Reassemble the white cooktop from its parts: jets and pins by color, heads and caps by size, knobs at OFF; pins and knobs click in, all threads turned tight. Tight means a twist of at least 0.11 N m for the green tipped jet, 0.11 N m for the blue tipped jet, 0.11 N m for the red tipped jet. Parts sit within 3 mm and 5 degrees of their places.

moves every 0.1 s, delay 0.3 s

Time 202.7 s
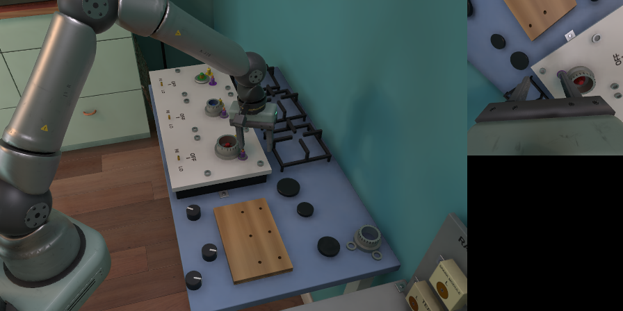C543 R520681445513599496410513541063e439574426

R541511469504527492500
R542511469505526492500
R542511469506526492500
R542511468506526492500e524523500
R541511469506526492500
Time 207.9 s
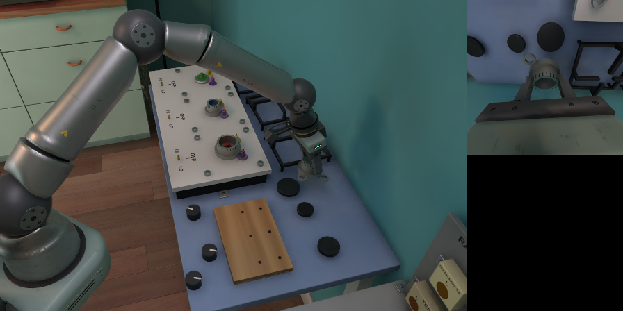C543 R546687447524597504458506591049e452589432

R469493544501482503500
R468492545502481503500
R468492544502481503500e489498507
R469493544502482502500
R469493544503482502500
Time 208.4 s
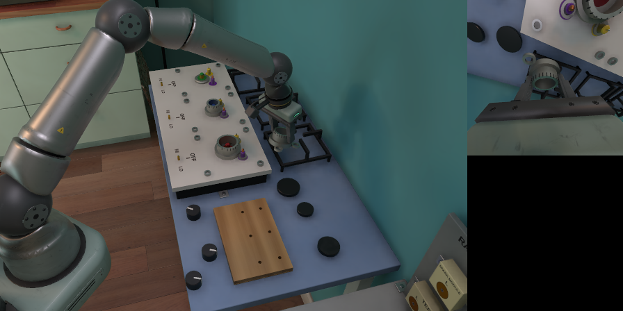C543 R529683472514598513428501570049e445585434

R469493544503481502500
R469493544504481501500
R468493544504482501500
R469492544504482501500
R469493544505482500500
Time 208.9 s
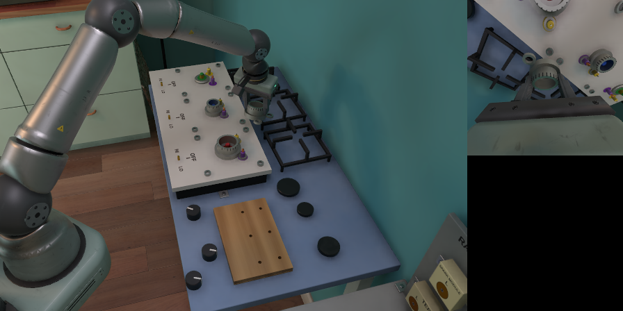C543 R511679497504598521408496539049e440585438

R469492544505482500500e494510511
R469491544505482500500
R468493545506482500500
R469494543506482499500
R471497542506483499500
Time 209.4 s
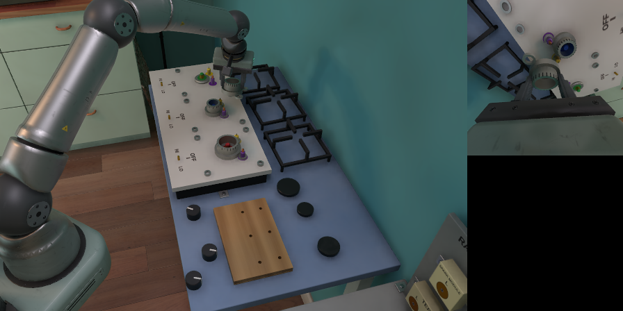C543 R494675522495596529400493504049e438591443

R473503538506485499500
R476509534506487499500
R479514530506488499500
R482519526505490499500
R488516518503493499500
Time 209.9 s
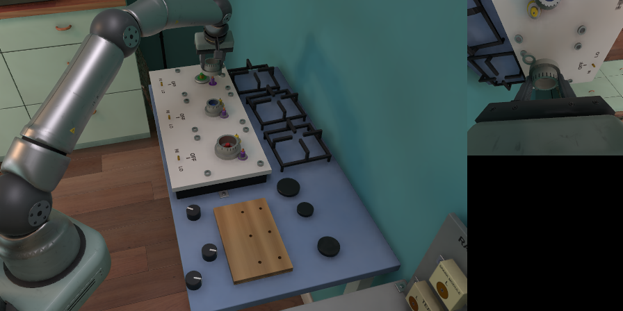C543 R478674545486592536404497472049e437602451

R493511510502496500500
R497505504
hold
hold
hold
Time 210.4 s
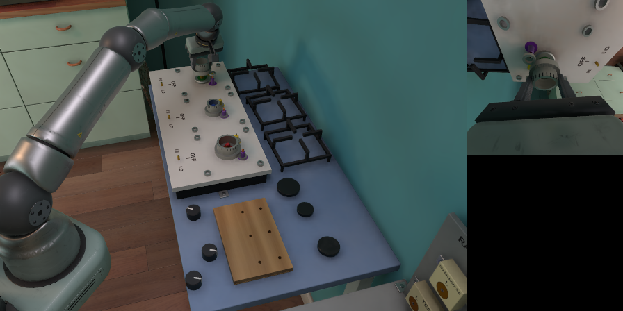C543 R470682556482590540409500459049e438611455

R500500500
R500502500499500500500
R500507500
R500511500
R500511499
R500509500
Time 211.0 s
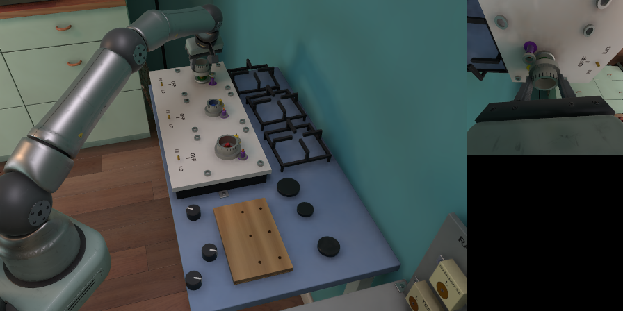C543 R470682556482590539409499459049e438612455

R500509500
R500509500
R500507500
R500507500
R500505500
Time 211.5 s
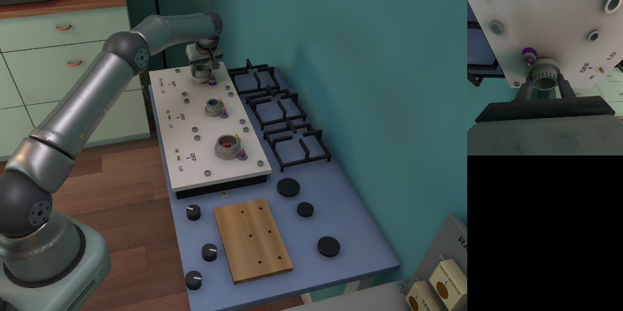C543 R470689556482590539409499459049e438614456

hold
hold
R500501499499500500511
hold
hold
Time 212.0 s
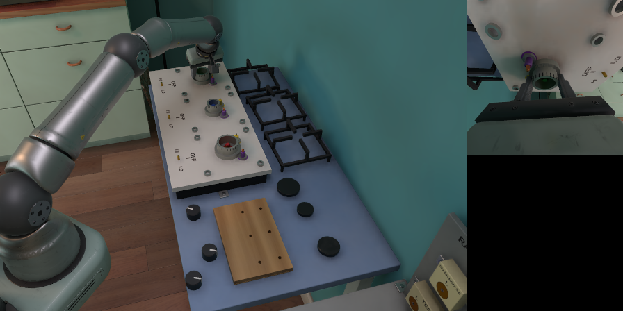C543 R470690556482590539409500459049e439615456

hold
R501496498500501500500
R504489494499502501500
R507479488498504501500
R510472483497506501500
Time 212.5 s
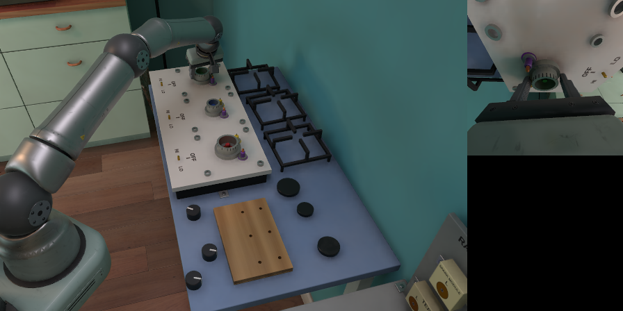C543 R470690555482590539409499459060e438614456

R513471477496508502500e497473490
R517477472495509503500
R519485467494511503516
R522493462494513503500
R524500458494514503500
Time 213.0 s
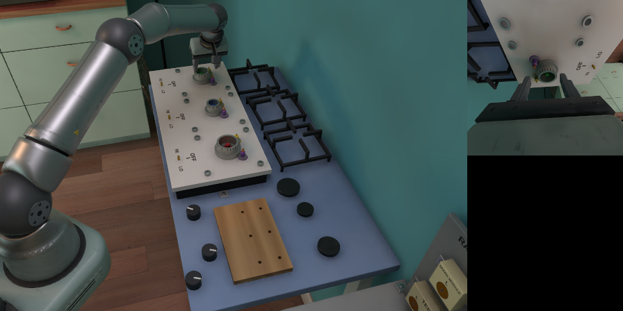C543 R477677544483592535404494471060e438601451

R526504455493515503500
R526506454492516502500
R527506454492517502500
R526506454493517502500
R527506454493516502500e504492491
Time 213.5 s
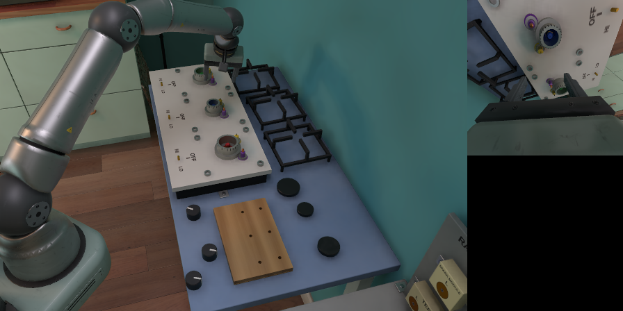C543 R491677518488596527401486504076e440590442

R526506454493516502500e504495493
R526506455494517501500
R527506453494517501500
R527506454494516501500
R527506455494517500500
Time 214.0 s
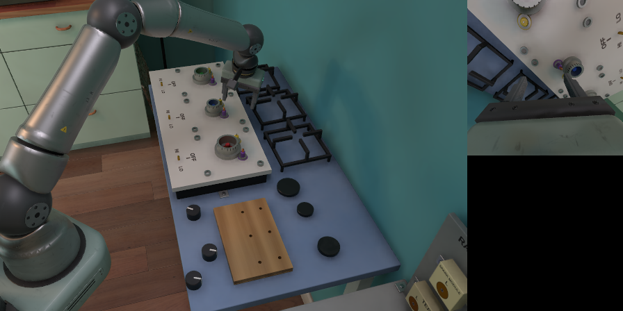C543 R505680495492598519407485534076e442585436

R527506453494517500500
R526506454494517500500
R526506454494517499500e508504497
R525508456495516499500
R523512460495515499500
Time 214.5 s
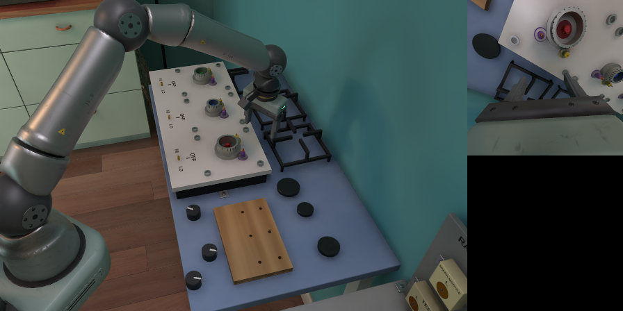C543 R520684468495599510424490564076e448585431

R521516465496513499500
R517521471497511499500
R514527476497509499500
R511531482498507499500
R507527488499504499500
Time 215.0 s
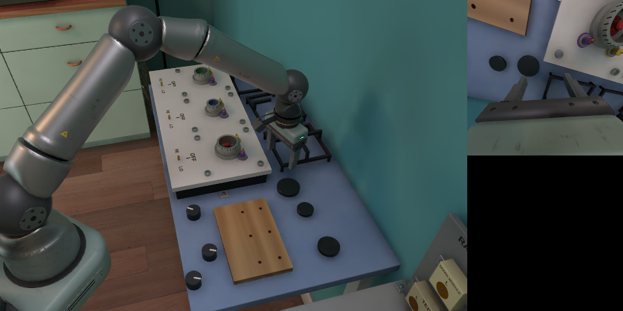C543 R532691447499600503444497583076e455589430

R505518492499502499500
R502510496499501499500
hold
hold
hold
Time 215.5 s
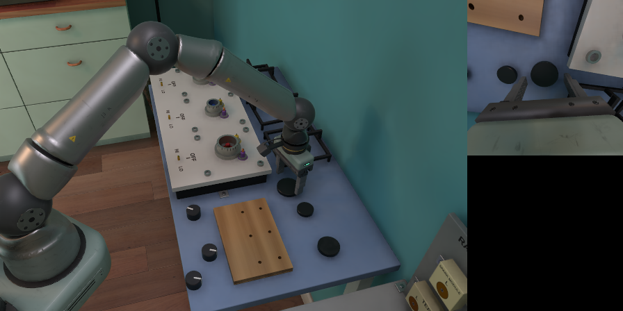C543 R535704441500600500451500587076e460596430

hold
R500505500
R500510500
R500511500
R500509500
hold
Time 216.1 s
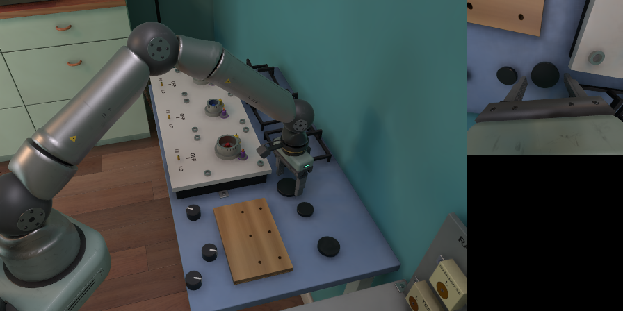C543 R535706441500600500451500587076e460597431

hold
R500500500500500500460
R500500500500501500460
R500500500500500500460
R500500500500500500490
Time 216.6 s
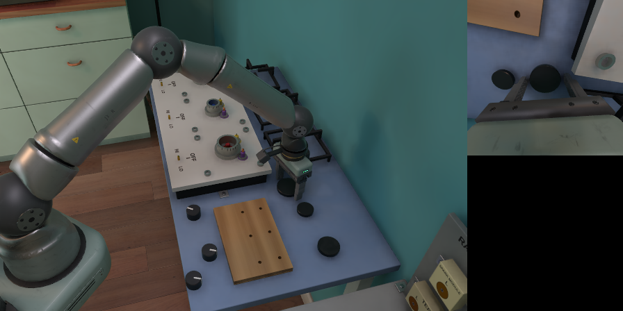C543 R535708441500600500451500587074e461599431

R500500500500500500490
R500500500500500500490
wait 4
R500497500
R500491500
R500476500e492489500
R500463500
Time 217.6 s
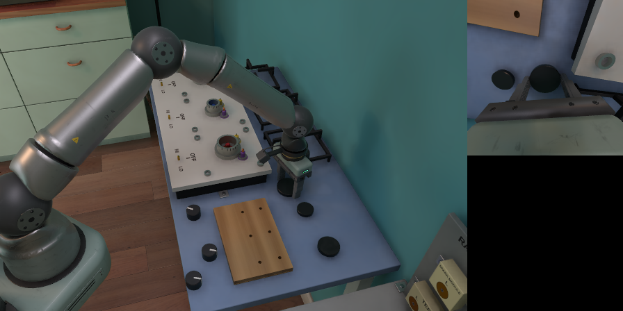C543 R535708441500600500451500587062e461598431

R498458501
R496461502
R490467506
R482474511
R473482515
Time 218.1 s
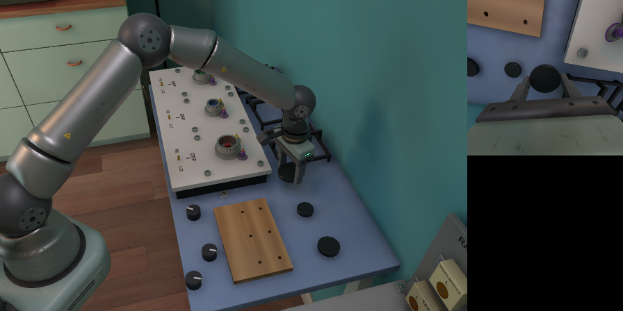C543 R534688441501600500451500587062e455589429

R466488519
R461493523e470485508
R457497525e468487508
R455499525e469487506
R457498524e470488504
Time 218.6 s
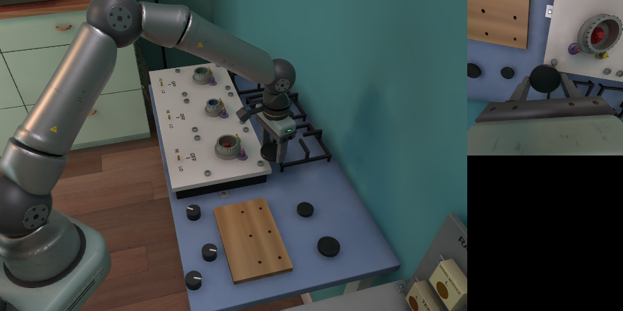C543 R519681450501600500451500587062e441579431

R461500522e474491504
R466503519
R480505512
R492506505
R498504501
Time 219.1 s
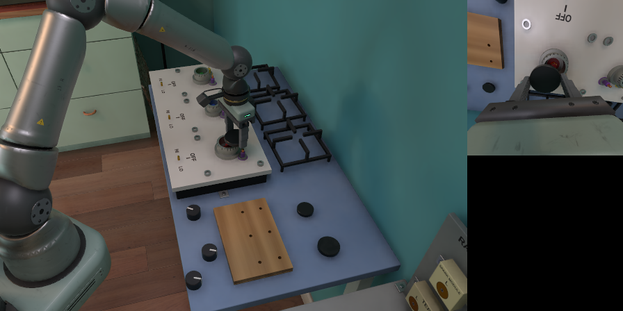C543 R496681463501600500451501587062e426574434

hold
R500499500501501500500
hold
R500499500500500500500
hold
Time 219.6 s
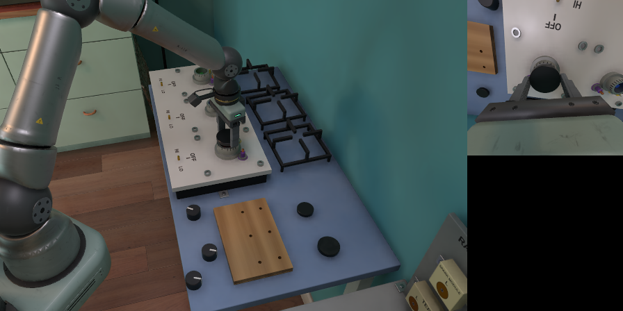C543 R494683465500600500451500587062e425574434

R500501499
R500503499
R500504500
R500504500
R500504500
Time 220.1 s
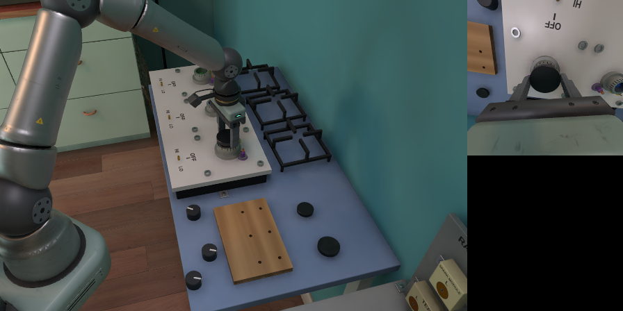C543 R494684464500600500451500587062e425574435

R500504500
hold
hold
R500501500500500500511
hold
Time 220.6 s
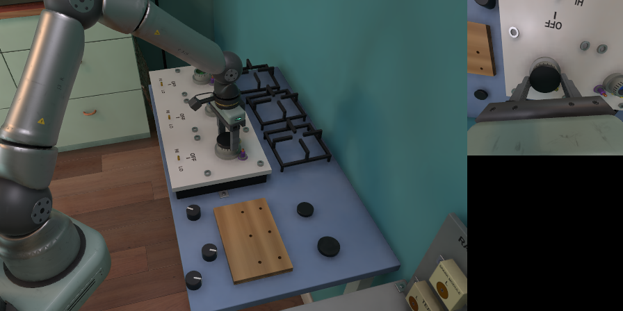C543 R494686464501600500451500587062e426575435

hold
hold
R500499500
R500492500
R500484499
R502476498
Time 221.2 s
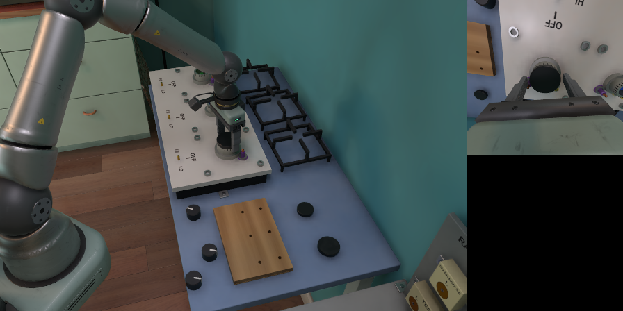C543 R494686464501600500451500587073e426575435

R505472496500500500483
R511478491500501500500
R517489486
R524502480500502501500
R528511476500503501500
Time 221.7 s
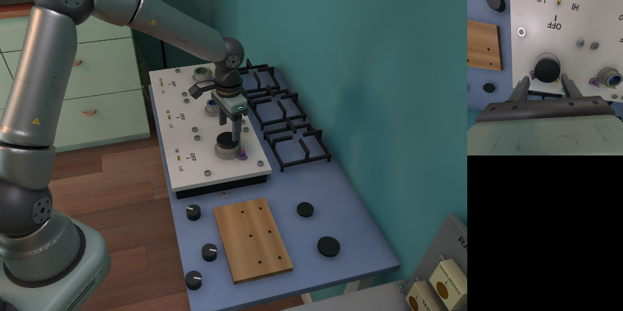C543 R498674461501600500452500588056e424571431

R532517473500503500500e524513503
R534521472500503499500
R534522471500503500500
R534521471500503500500
R534522471500503500500
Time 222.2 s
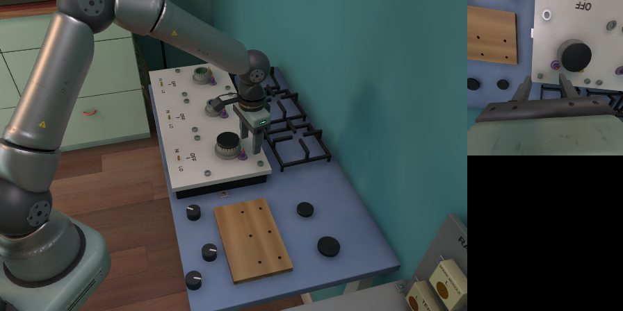C543 R513681449500600500457500590056e437576430

R534522471500503500500
R535521471500503499500
R534521472500503499500
R532521473500503500500e529525492
R529521475500503500500e526525492
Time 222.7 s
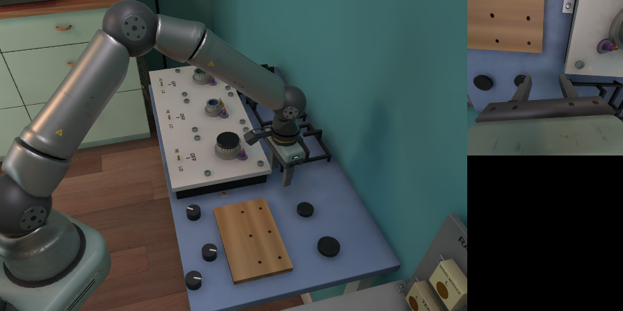C543 R532693432500600500462500592056e455587427

R519518484
R509513493
R502507498
hold
hold
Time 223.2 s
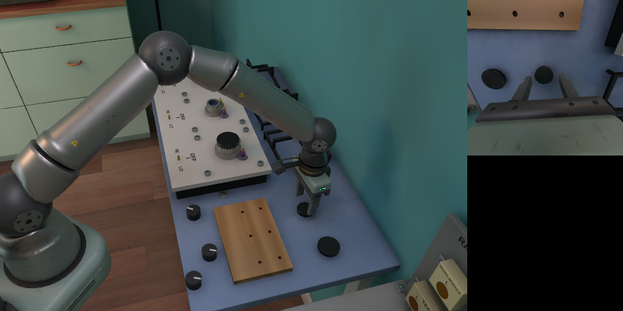C543 R544703421500600500465500594056e467598423

hold
R500505501
R500510500
R500511500
R501508500
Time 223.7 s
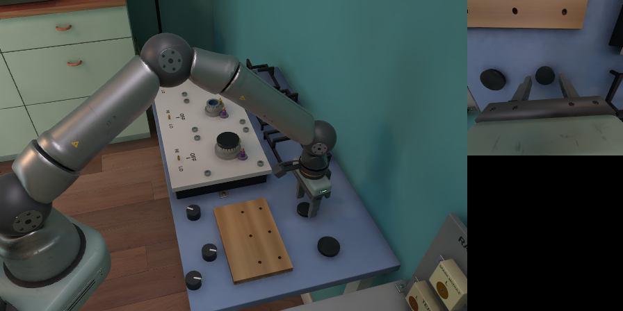C543 R544705421500600500465500594056e467598423

R501504500
hold
R500500500500500500460
R500500500500500500460
R500500500500500500460
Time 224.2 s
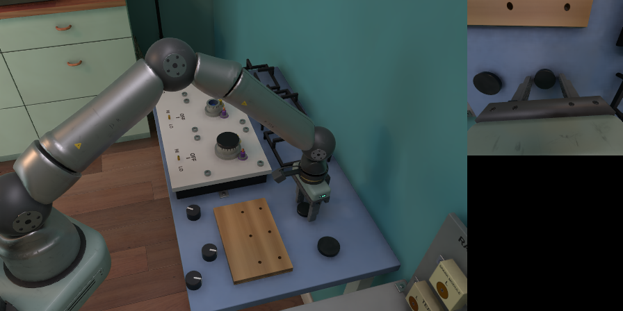C543 R545708421500600500465500594056e469600423

R500500500500500500490
R500500500500500500490
R500500500500500500490
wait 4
R500497500
R498492502
R491483511500499500500
R484476522500498500500
R481472527500498500500
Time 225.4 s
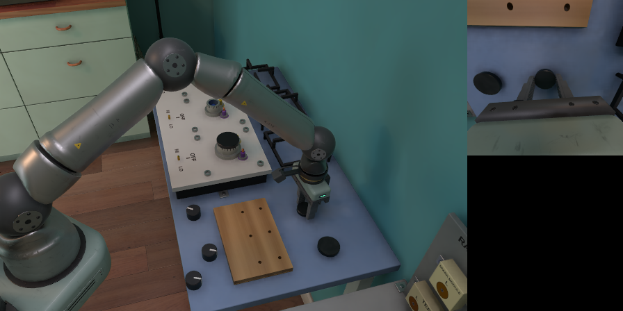C543 R544707422500600500465500594042e468599423

R480473528500498500500
R479476530500497500500
R477479532500497500500e476487513
R475482535500497501500
R474485538500497500500
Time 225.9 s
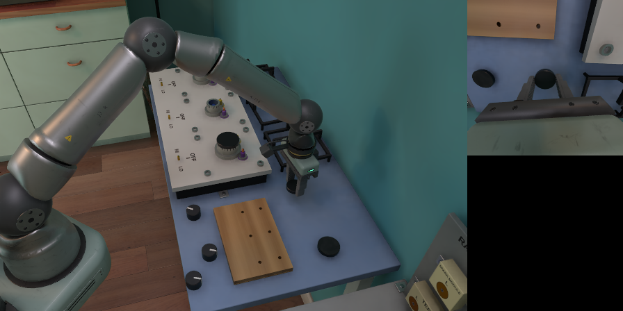C543 R535694434500600500462500593042e456589428

R472489540500497500500
R470490541500497500500
R470491542500496500500
R470491542500496500500
R471491542500497501500
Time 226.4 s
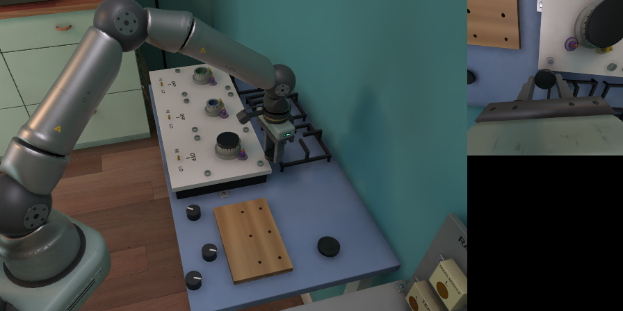C543 R521686455500600500457500590042e442584435

R470491542500497501500e479502513
R471491542500496500500e478503513
R471492541500496500500
R473494537500497500500
R475496534501497500500
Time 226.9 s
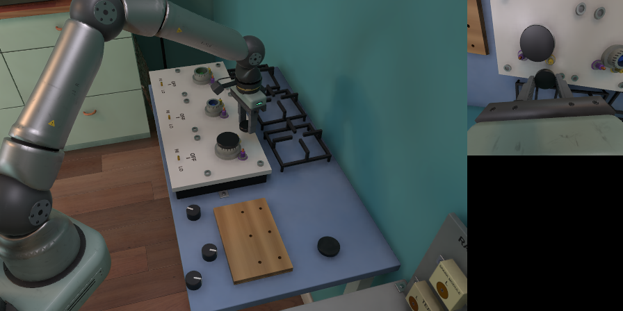C543 R502680481500600500450500586042e430584442

R479499530501497500500
R482503526500498500500
R485506522500499500500
R486507519500498500500
R488507517
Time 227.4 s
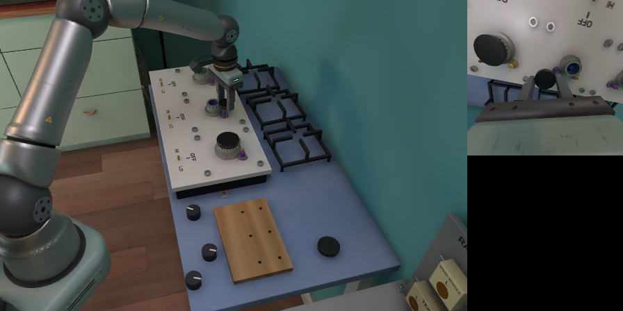C543 R490679498500600500445500584042e424587447

R489507515500499500500
R492505511500499500500
R495503507
R498501503
R500500501
